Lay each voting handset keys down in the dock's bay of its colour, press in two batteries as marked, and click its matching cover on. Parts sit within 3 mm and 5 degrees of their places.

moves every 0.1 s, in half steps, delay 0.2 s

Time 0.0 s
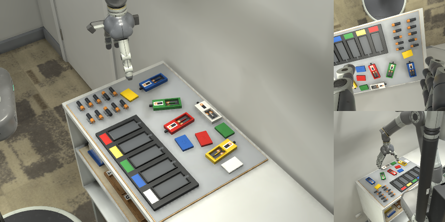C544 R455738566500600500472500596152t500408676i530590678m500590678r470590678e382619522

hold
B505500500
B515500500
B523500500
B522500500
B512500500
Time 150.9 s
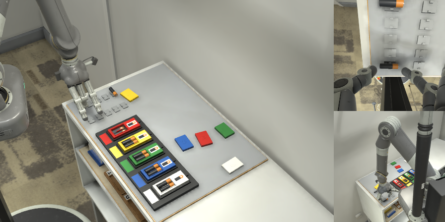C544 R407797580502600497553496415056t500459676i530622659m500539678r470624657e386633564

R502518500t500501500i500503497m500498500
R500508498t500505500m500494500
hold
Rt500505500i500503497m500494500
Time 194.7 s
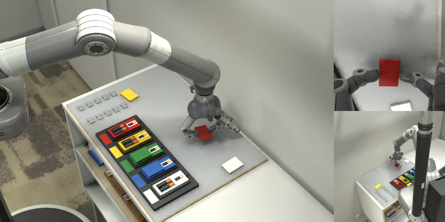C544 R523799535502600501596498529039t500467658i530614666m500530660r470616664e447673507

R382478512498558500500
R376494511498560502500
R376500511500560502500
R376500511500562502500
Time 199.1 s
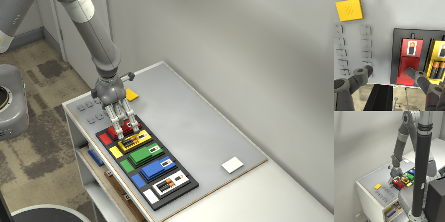C544 R441791553495600507555509417077t500450676i530624657m500550679r470625657e413632526

Rm500498498
hold
hold
R517500491t500504496m500496495
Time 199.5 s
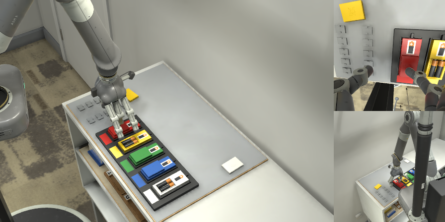C544 R441790553494599509555510417075t500450676i530624657m500548678r470625657e412631524

R539500483t500509490m500488484e517510481
R573500466498498498500t500512484m500488483e527518473
R601500453t500510491m500498500r500499501e536524473
R613500449498500498500t500504498i500496504m500497502r500496504e538530475
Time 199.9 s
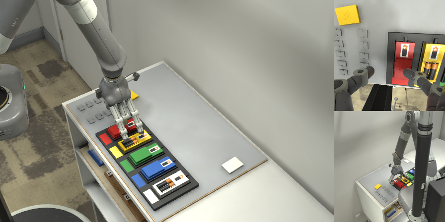C544 R450790549495600508555509417055t500458668i530624657m500536665r470625657e416633520

R613502449495500497500t500499500i500501500m500499496r500500501e538532477
R612500447t500498499m500497493
R613500449497498496500t500499496m500500493
R613500449495498497500t500501498m500501500
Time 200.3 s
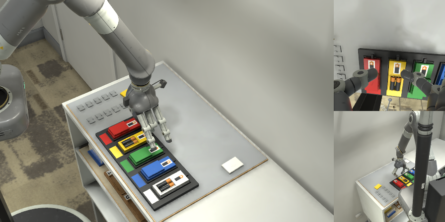C544 R472790538496600506556507417048t500463663i530624658m500534664r470624658e422638515

R613500449495500497500t500503500i500499501m500495499r500499501
R613500449497500496500t500501497i500501499m500500499r500502498
R612500447497498496500t500500501i500501499m500497498r500501499
R612500447495498495500t500499499i500502498m500502499r500502498
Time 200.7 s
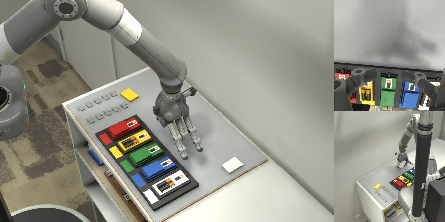C544 R501790525497600503557504418045t500464660i530623659m500532661r470623659e434651510

R611500449t500499499r500503497
R607500452497500496500t500500498i500503497
R603502453497500494500
R590520459
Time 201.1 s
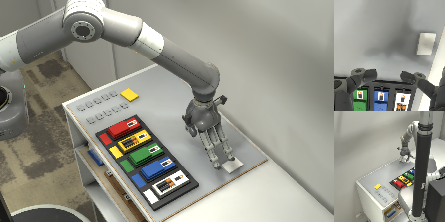C544 R525790513498600501557502418047t500463659i530622659m500534660r470622659e444667507

R575542468497498496500
R562554474497498496500
R543550482497500496500
R524538489
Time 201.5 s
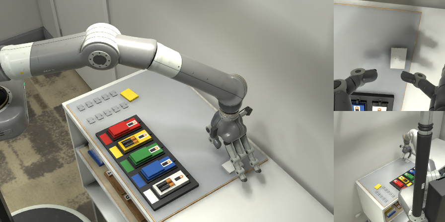C544 R541796505499600499558500419047t500463658i530622659m500534660r470622659e450684506

R512522498
R504510501
hold
R500500500
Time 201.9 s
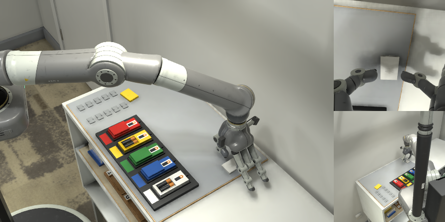C544 R546803503500600498558498418047t500463658i530622659m500534660r470622659e453699506

hold
hold
R502516500
R502528500
R502528500
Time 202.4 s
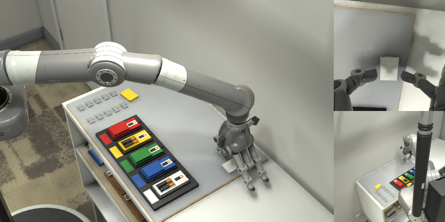C544 R546803503501600498558498418047t500463658i530622659m500534660r470622659e453700506

R502514500t500504500i500503498m500496500r500502498
Rm500495500
Rt500504500
Rt500505500m500495500r500503497
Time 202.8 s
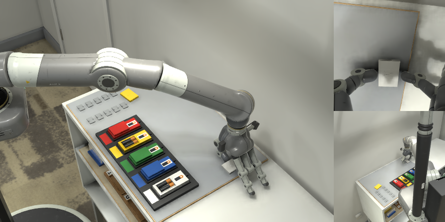C544 R546808503501600498558498418047t500464658i530623659m500534660r470622659e453704506

Rt500502500m500499500
Ri500497503m500499499r500501499
Ri500495505r500500499
R500490500i500493506m500498499r500499500
R500480500i500496503
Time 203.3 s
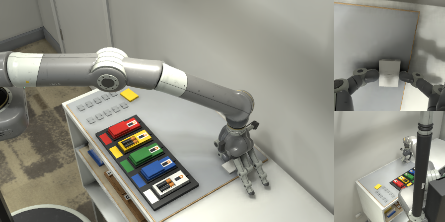C544 R546808503501600498558498418040t500467658i530624657m500530660r470621660e453704506

R500474500
R500474500
R502480500
R500490500
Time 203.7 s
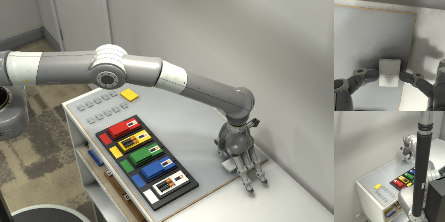C544 R546805503501600498558498418040t500467658i530614666m500530660r470615665e453701506

hold
R498498500
hold
hold
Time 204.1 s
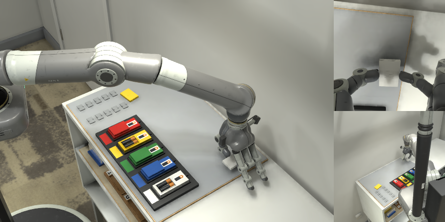C544 R547802503501600498558498418040t500467658i530613666m500530660r470614666e453699506

R489486496
R475472488
R456466480e481412473
R436470473
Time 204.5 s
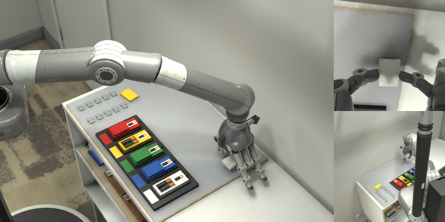C544 R545801503501600498558498418040t500467658i530613666m500530660r470614666e452696506

R427474469
R414484463500502502500
R401494457
R394500452500502502500
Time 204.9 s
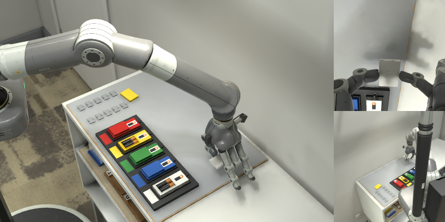C544 R533794497502600498558498418040t500467658i530613666m500530660r470614666e446675500

R389500451
R387504452500502502500
R392508455500504502500
R416514465
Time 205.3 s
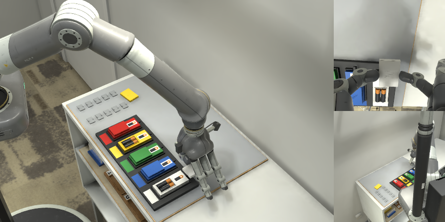C544 R509793487502600498557498418040t500467658i530613666m500530660r470614666e436657493

R449516477
R476512490
R489508496
hold
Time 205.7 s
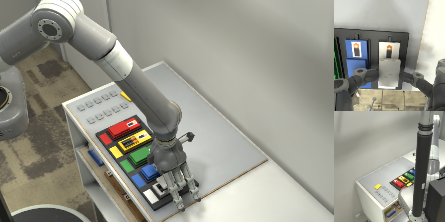C544 R491796480502600499555498417040t500467658i530613666m500530660r470614666e429649489

hold
hold
R500510500
R500518500e506512491
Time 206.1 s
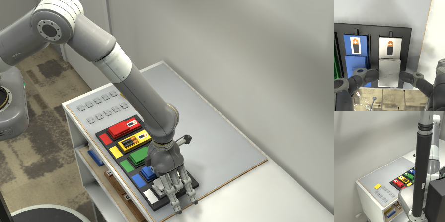C544 R490797479501600498555498417040t500467658i530613666m500530660r470614666e429649489

R500516500
R500508498i500505496m500499500r500504497
R500504498i500502499r500502499
Rt500499500i500501500m500501500r500501500
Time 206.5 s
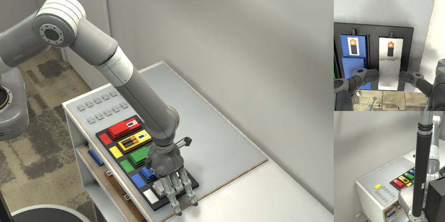C544 R490800479501600499555498417040t500467658i530613666m500530660r470614666e431651487

Rt500498500m500502500r500499501
Rt500496500m500504500
R498504500
hold
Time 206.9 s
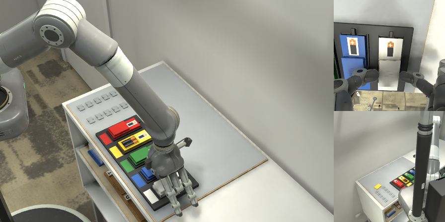C544 R490800479501600499555499417041t500466658i530614666m500531660r470616665e431651487

Rt500497501
hold
Rt500496501
R498498500t500494504i500503498m500504506r500502498
R498468500t500487515i500507494m500508516r500506495
R495438505t500481519m500508515r500508494
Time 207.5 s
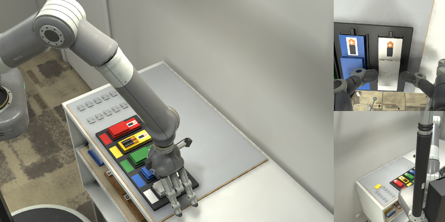C544 R490800479501600499555499417046t500464658i530613667m500534660r470615665e431651487

R482448526507500503500t500489514i500508493m500507511r500507494
R468480547514500510500t500497506i500506495m500505505r500505496
R471500544514500512500t500500501i500505496m500504502
R478508535512500508500t500504499r500504497
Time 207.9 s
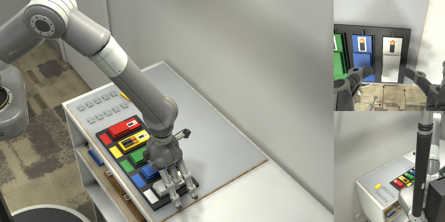C544 R488791482500600501555501417073t500448675i530620661m500544676r470622659e426645488

R487516519t500503498r500502498
R495522507502500502500t500502499
R500522502
R500526502r500502498
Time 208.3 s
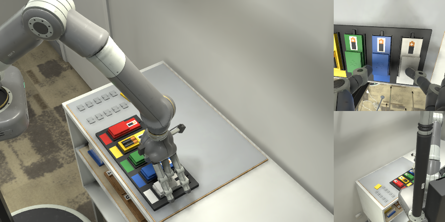C544 R482792489495600508555510417075t500449676i530625657m500548678r470624657e425646486

R498524502m500502502r500503497
R497518505m500504503
R497502505m500505504
R497486505m500505504
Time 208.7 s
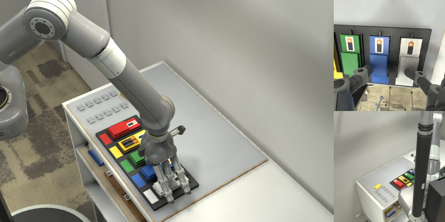C544 R483793489496600507555508417072t500450676i530625657m500545675r470622659e426646487

R498480500m500504503
R500482498m500501501
Rm500498499
hold
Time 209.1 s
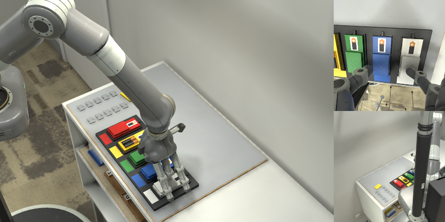C544 R483791489495600508555510417077t500450676i530625657m500550679r470622659e425644487

hold
R500498500
R499498504t500504496m500496496r500502498
R495500519500492500500t500509490m500488484
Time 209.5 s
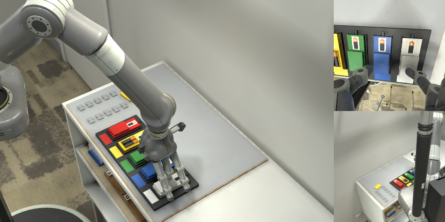C544 R483790489494599509555511417075t500450676i530625657m500548678r470622659e424644487

R489502541498482500500t500512484m500487483
R479500573498466498500t500510491m500498500
R473500605497452496500t500504498i500497502m500497502r500501499e498484543
R468500616497446496500t500499500i500500499m500499496r500503497e499486549
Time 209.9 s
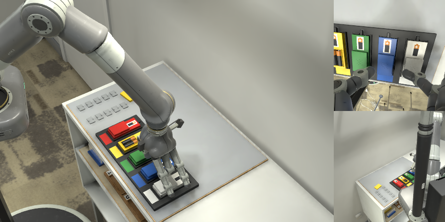C544 R481790494494599508560510421055t500458668i530625657m500536666r470621660e424644489

R466500616497446496500t500498499i500501499m500498493e498488557
R466500616497448496500t500499496m500500493e499490559
R466500616497446496500t500501497m500501500
R467500618500446498500t500502500i500496503m500495499r500502498
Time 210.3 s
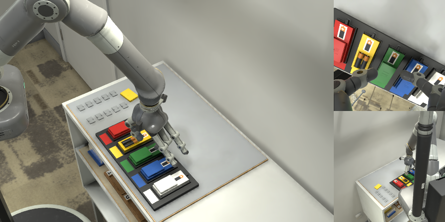C544 R475790518494600504587507450048t500463663i530624657m500534663r470620661e424640500

R468500616500448498500t500501497i500499500m500499498r500504496
R468500616499448496500t500500501i500499501m500497498r500504496
R466500616501446496500t500499499i500502498m500502499r500505495
R466500616502446498500t500499499r500503497
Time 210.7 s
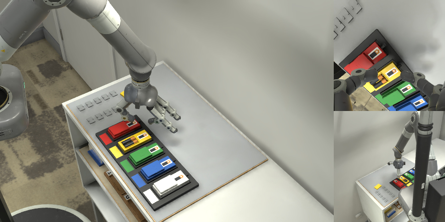C544 R468790544496600500599504490046t500463660i530622659m500533661r470619662e424639514

R468500614502448498500m500502500e501512549
R468500616501448496500r500503497e501514549
R468504614503448495500i500501500r500507494
R470528601504454497500r500507494
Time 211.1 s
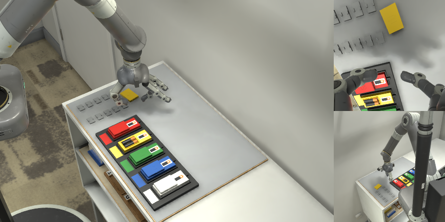C544 R460790573499600499593501536048t500463658i530624657m500534660r470618663e424642529

R476554582502462498500
R487558551502476498500
R492546524502488500500
R497526507
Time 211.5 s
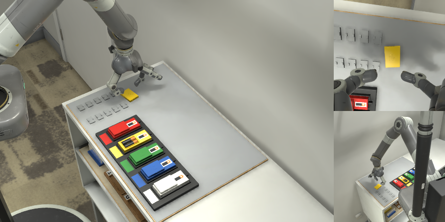C544 R454798594501600500576499564048t500463658i530625657m500534660r470624658e428651542

R500510500
R500502500502500498500
hold
hold
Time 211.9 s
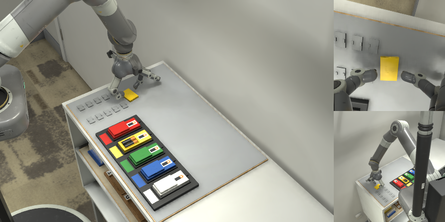C544 R454803596501600501574499567048t500463658i530625657m500534660r470625657e429653543

hold
R502516500
R502530500
R502526498
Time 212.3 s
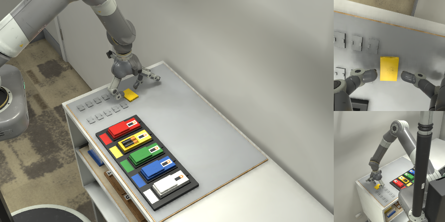C544 R454803596502600501574498567048t500463658i530625657m500534660r470625657e428653544

R502512500t500504500m500496500
R500504498t500505500m500495500
Rm500495500
Rm500495500
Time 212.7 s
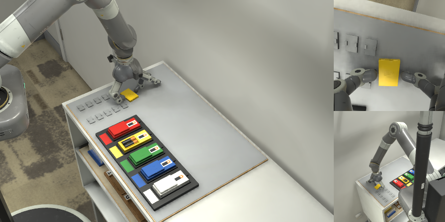C544 R454808596502600501574498567046t500464658i530625657m500533660r470625657e430656546

Rm500499500
Rt500502499i500499501m500498499r500499501
R500500500i500497503r500497502
R500492500t500503499i500496503r500496503
R500480500i500496503m500498499r500497503
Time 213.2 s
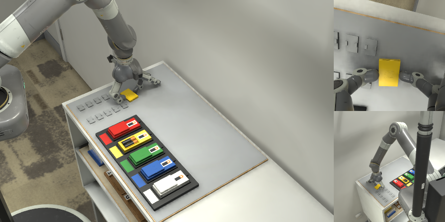C544 R454808596502600501574498567040t500467658i530624657m500530660r470624657e430656546

R500472500i500498502r500495504
R500472500i500496503r500495504
R500482500
R500492500
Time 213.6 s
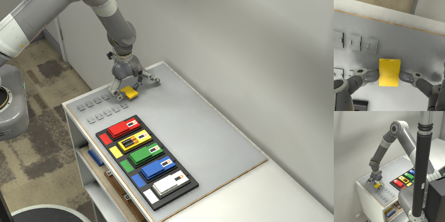C544 R454803596502600501574498567039t500467658i530621661m500530660r470619662e429654544

hold
hold
hold
R501484492500494500500
R500468476500486500500
